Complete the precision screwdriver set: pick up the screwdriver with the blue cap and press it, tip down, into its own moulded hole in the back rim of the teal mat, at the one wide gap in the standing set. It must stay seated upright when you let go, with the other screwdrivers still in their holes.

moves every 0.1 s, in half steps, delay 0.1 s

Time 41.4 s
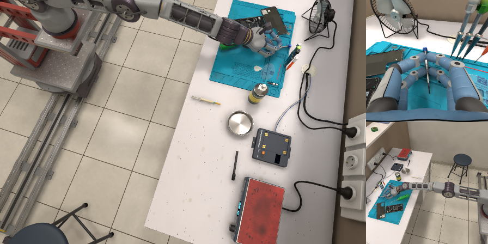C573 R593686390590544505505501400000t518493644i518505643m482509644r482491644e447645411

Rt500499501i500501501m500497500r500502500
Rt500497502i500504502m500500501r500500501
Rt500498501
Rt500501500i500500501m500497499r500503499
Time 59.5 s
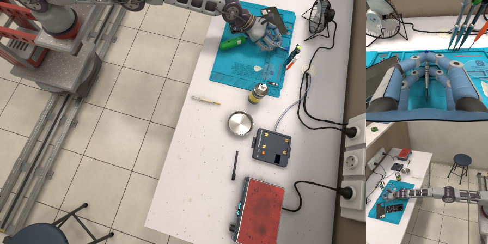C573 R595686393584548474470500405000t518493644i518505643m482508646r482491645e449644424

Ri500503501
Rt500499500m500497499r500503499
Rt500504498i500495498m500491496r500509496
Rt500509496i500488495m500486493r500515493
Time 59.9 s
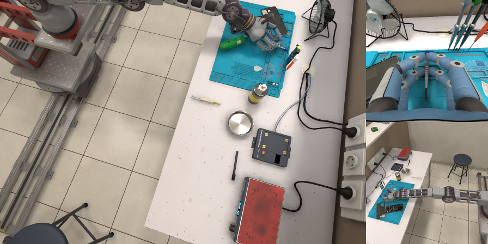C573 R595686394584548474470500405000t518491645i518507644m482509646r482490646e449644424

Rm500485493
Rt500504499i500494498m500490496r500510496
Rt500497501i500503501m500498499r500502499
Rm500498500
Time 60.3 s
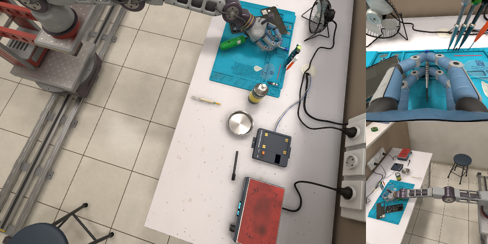C573 R595686393584548474470500405000t518492645i518505644m482508645r482491645e449644424

hold
Rt500501499i500499499m500495498r500506498
Rt500506497i500492496m500489495r500512495
Rt500509496i500488495m500486493r500515493
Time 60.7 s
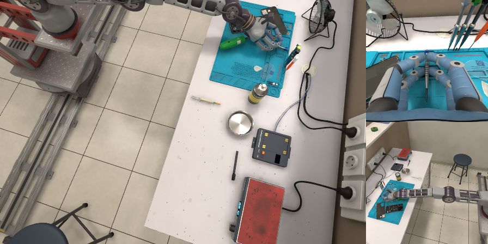C573 R595686393584548474470500405000t518492644i518506644m482508645r482491645e449644424

Ri500490496
Rt500500501i500500501m500495499r500504499
Rt500498501i500503501m500501501r500498501
Rt500495502i500505503m500505502r500495502
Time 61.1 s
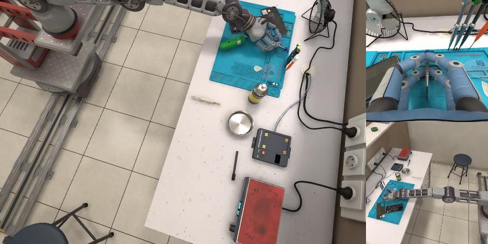C573 R595686394584548474470500405000t518492645i518506644m482506645r482493645e449644424

Rt500500502i500501503m500501502r500500502
Ri500500502m500499502
Rt500504500i500496500
Rt500505500m500497500r500504500
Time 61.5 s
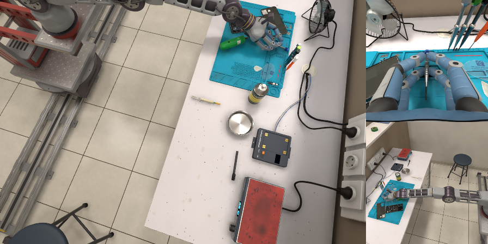C573 R595686394584548474470500405001t518491647i518508647m482507647r482492647e449644424

Rt500504498i500494497m500495497r500506497
Rt500507496i500488494m500489494r500512494
hold
Rt500503499i500494498m500497499r500504498
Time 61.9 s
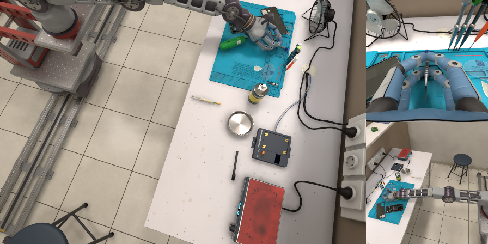C573 R595686394584548474470500405000t518494646i518505646m482504645r482494646e449644424

Ri500495498m500498499r500503498
Ri500496499m500498499
Rr500503498
hold
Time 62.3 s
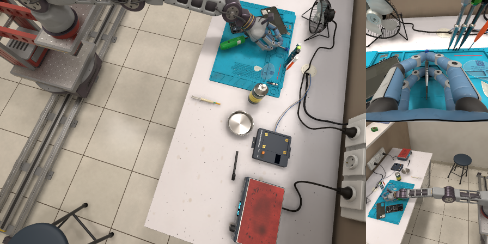C573 R595686393584548474470500405000t518493646i518506646m482506646r482493646e449644424

Rt500503499i500495498
Rr500503499
Rm500498499
hold
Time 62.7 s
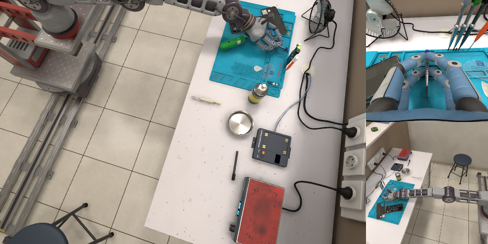C573 R595686393584548474470500405000t518493647i518506647m482506646r482493646e449644424

Rt500502498
Rr500502499
hold
Rt500502499i500497498m500499499r500501499
Rt500498500i500503500m500505500r500496500
R500500500t500493500i500509500m500511501r500490501
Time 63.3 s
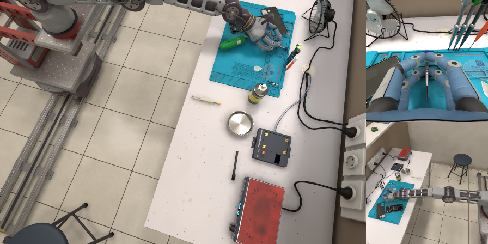C573 R595686393584548474470500405000t518492646i518505646m482506645r482493645e449644424

Rt500491500i500511500m500513501r500488501
Ri500509501m500511502
Rt500497501r500495501
Rr500499500
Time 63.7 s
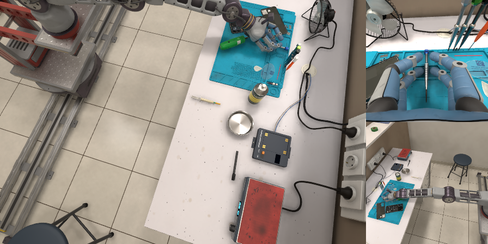C573 R595686394584548474470500405015t518484646i518515646m482515646r482483646e449644424

Rr500501500
R500500500t500501500r500502500
Ri500499500m500502501
hold
Rm500501501r500501500
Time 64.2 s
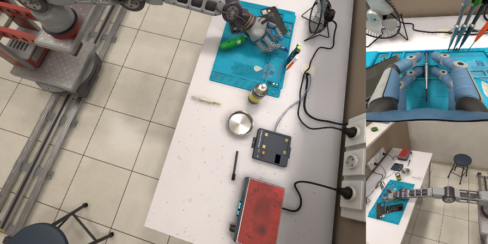C573 R595686394584548474470500405016t518484647i518516647m482517647r482483647e449644424

Rm500500501
Rm500499501r500501500
hold
R502500500t500504500i500496500m500496500r500503500
Rt500506500i500494500m500493499r500505500
Rm500493499
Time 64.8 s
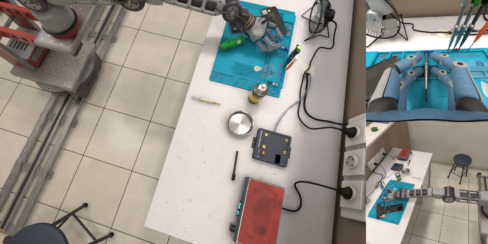C573 R595686393584548474470500405012t518486647i518514647m482515647r482485646e449645424

Rt500506500i500494500m500493499r500505500
Rt500505500i500494500m500495500r500505500
Rt500505500i500494500m500500499r500500499
Rt500502499i500496498m500495498r500505498
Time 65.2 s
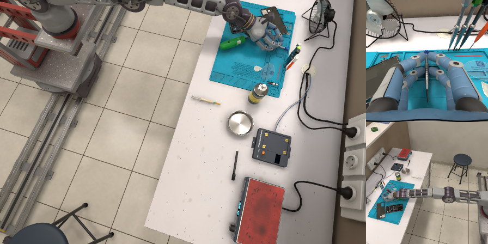C573 R595686394584548474470500405000t518492647i518508647m482510647r482488647e449645424

Rt500504497i500493496m500491496r500509496
Rt500502498i500496497m500494498r500506498
R502498500i500497498
hold
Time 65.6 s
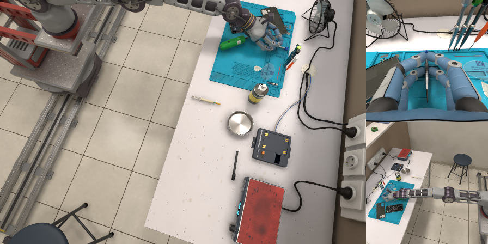C573 R595686394584548474470500405000t518493646i518506646m482509647r482489647e449645424

hold
hold
R500500500
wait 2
R498496500500498500500
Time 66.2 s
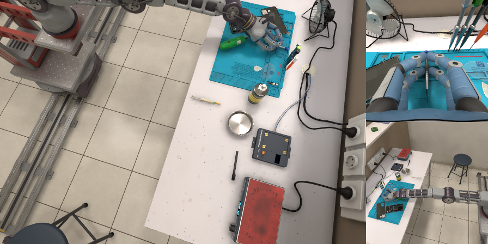C573 R595686393584548474470500405000t518493646i518506646m482510647r482489647e449647424

R496490500500494500500
R494482500500488500500
R494482500500484500500
R490480499500480500500
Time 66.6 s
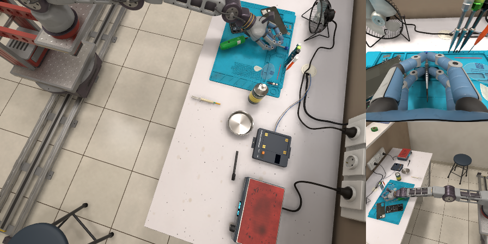C573 R594683394585548479476500403000t518493646i518506646m482510647r482489647e448639422

R486484497500478500500
R482484495500480500500
R480490493500482500500
R473492490500482500500
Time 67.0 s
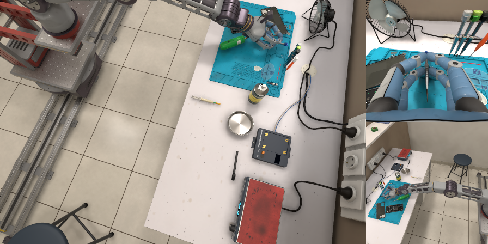C573 R592681393587548489488500401000t518493646i518506646m482510647r482489647e446631419

R469496486500484500500
R460496476500488500500
R450498471500490498500
R440500462
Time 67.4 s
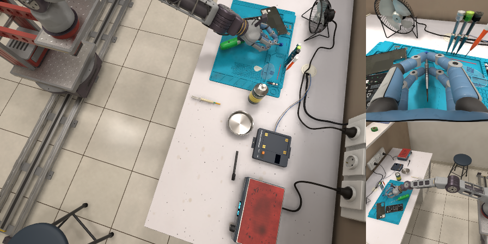C573 R585680390588548498498500400000t518493646i518506646m482510647r482489647e442621414

R431506456
R431510454
R437512458
R452516467
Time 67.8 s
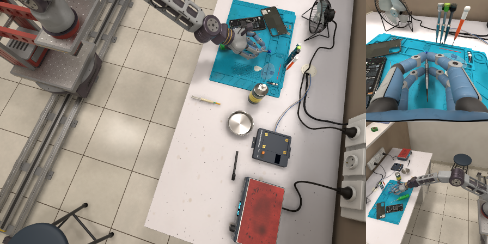C573 R570681380588548500500500400000t518493646i518506646m482510647r482489647e434607407

R467518478
R479518489
R490512495
R498508498
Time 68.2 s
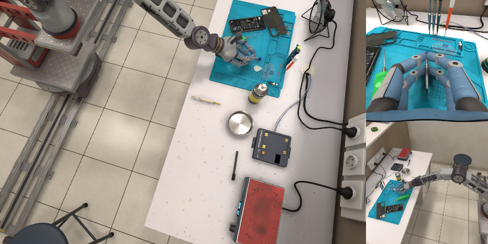C573 R563685376588548501501500400000t518493646i518506646m482510647r482489647e432605405

hold
R500500500
hold
hold
hold
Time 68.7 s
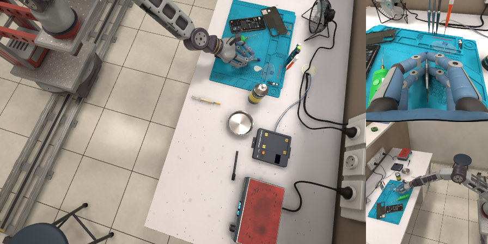C573 R563685376588548501501500400000t518493646i518506646m482510647r482489647e432605405

R496492496500496500500
R489486491500488500500
R479478483500482500500
R469478478500476500500
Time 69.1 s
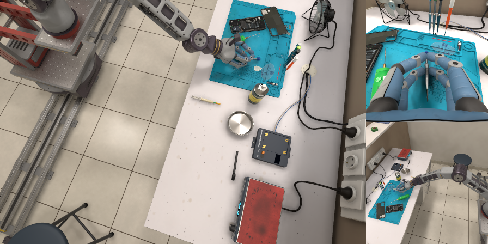C573 R561683374588548505506500400000t518493646i518506646m482510647r482489647e431604404

R456474477500470500500
R446478473500468500500
R438480474500468500500
R434486476502466500500
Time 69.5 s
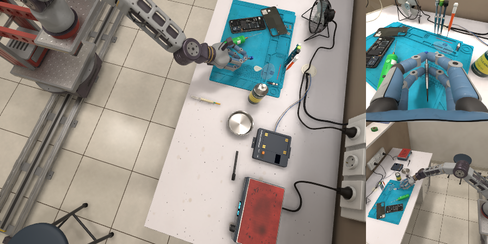C573 R550678369584548526529499404000t518493646i518506646m482510647r482489647e425601394

R433492480502466500500
R433496482500466500500
R435500484500466500500
R437504488500466500500
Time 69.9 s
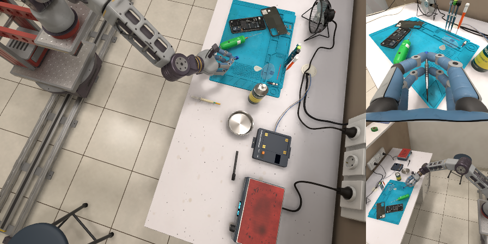C573 R537676366577547543549500413000t518493646i518506646m482510647r482489647e421601388

R441510492500466500500
R445510493500466500500
R452514497500466500500
R458516499500466500500
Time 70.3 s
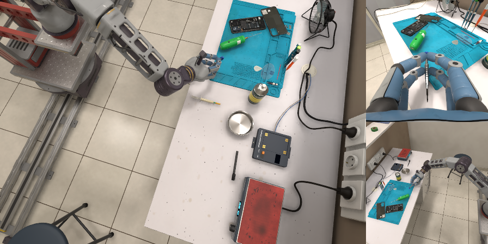C573 R525678365564547560568500427000t518493646i518506646m482510647r482489647e418604381

R466520500500466500500
R472520500502468500500
R482518501502470500500
R490516503500474500500
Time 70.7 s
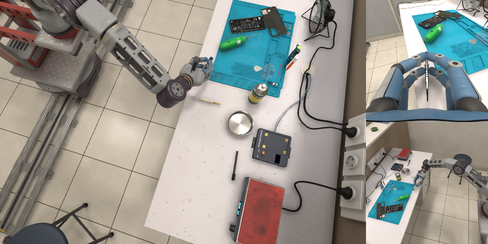C573 R517682365547547575585500447000t518493646i518506646m482510647r482489647e420617375

R496514502500480500500
R498510500500488500500
R500506500500494500500
hold
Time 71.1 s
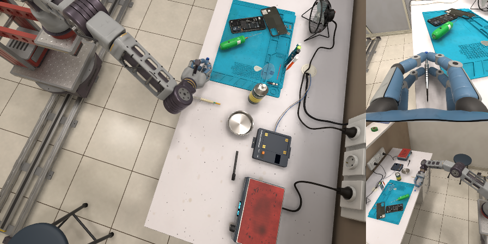C573 R516685366539547579590500456000t518493646i518506646m482510647r482489647e422624374

hold
hold
hold
R500502500
R500506500
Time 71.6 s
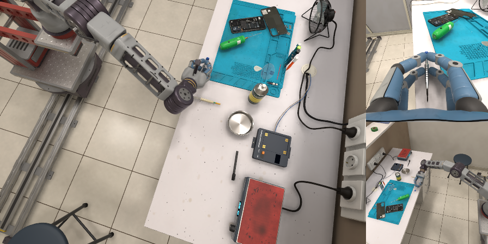C573 R516685366538547579590500457000t518493646i518506646m482510647r482489647e423625374

R500506500
R500506500
R500506500
hold
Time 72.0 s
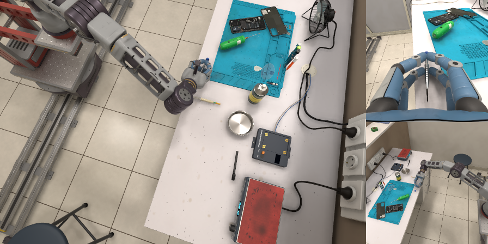C573 R516686366538547579590500457000t518493646i518506646m482510647r482489647e423626374

R500504500
hold
R500504500
hold
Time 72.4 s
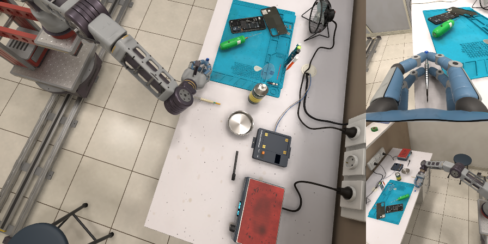C573 R516687366538547579590500456000t518493646i518506646m482510647r482489647e423626374

R500504498
R500504500
R500504500
R500500500
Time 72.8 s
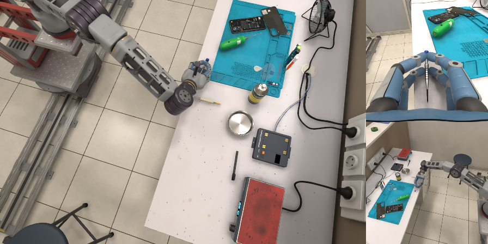C573 R516687366538547579590500456000t518493646i518506646m482510647r482489647e423627374

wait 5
Rt500501499i500497499m500495498r500505498
Rt500496500i500503500m500500499r500501499
Rt500490501i500510501m500507500r500494500
Rt500487501i500514501m500511500r500491500
Rm500511500r500490500
Ri500507500m500507500r500494500
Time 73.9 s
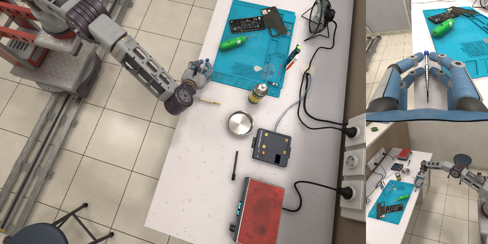C573 R516687366538547579590500456014t518484647i518514647m482515646r482485646e423627374

Rm500503500
hold
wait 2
R500496500
R500490502
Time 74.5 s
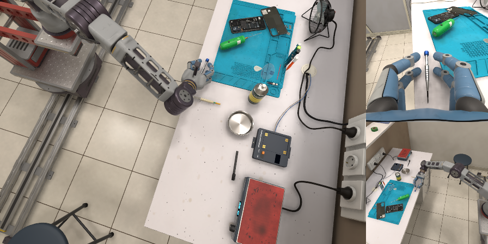C573 R516687366538547579590500456025t518479647i518521647m482521646r482479646e423627374

R502482506
R502474508
R502468508
R502468508
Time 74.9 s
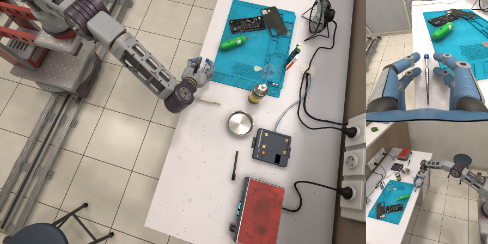C573 R516683367538547579590500456026t518479647i518521647m482521646r482479646e423623375

R504476508
R502488506
hold
hold
